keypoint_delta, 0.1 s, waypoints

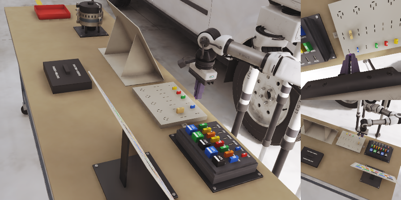R 237 607 1051, 0 100 1, -42 0 91, 4. Base. Camera 687, 5 52 85, 100 -9 0

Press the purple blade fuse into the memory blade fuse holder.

R511500473499500503502500495 B500500500
